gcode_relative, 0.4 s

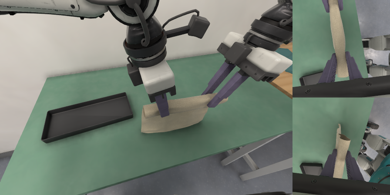R 368 -224 179, -3 26 -97, -99 -11 0, 26. L 353 -77 179, 3 -25 -97, -99 -11 0, 26. Base. Camera 149 -9 452, 67 -7 -74, -11 -99 0

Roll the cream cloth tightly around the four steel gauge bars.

T1 G91 G1 X44.6 Y4.1 Z-55.4 A0.0 B0.0 C0.0 S15.8
T2 G91 G1 X44.2 Y4.3 Z-55.8 A0.0 B0.0 C0.0 S0.0
